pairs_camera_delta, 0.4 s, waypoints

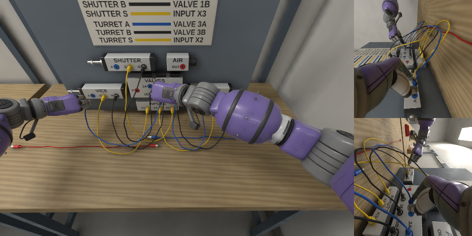R -55 -87 595, -11 -20 97, -98 -15 -14, 1, tips 15 35 124, 16 58 126, 6 45 63, -10 43 56. L -356 -53 627, 10 -20 97, -98 15 14, 1, tips 15 -36 123, 16 -59 125, 7 -45 63, -10 -43 56. Base. Head 0 45. Camera 526, 0 -71 -70

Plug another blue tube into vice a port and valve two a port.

R: position x=+2 y=-16 z=+18 rotation rx=-0.2 ry=-0.2 rz=-0.1 grip=-1 thumb thumb_x=+1 thumb_y=+10 thumb_z=-3 index index_x=+1 index_y=-10 index_z=-4 middle middle_x=+0 middle_y=+0 middle_z=+1 ring ring_x=+0 ring_y=+0 ring_z=+0 | L: position x=+0 y=-15 z=+18 rotation rx=-0.3 ry=-0.3 rz=+0.0 grip=-1 thumb thumb_x=+1 thumb_y=-6 thumb_z=-1 index index_x=+1 index_y=+7 index_z=-2 middle middle_x=+0 middle_y=+1 middle_z=+1 ring ring_x=+0 ring_y=+0 ring_z=+0 | base forward=+0 left=+0 turn_left=+0.0
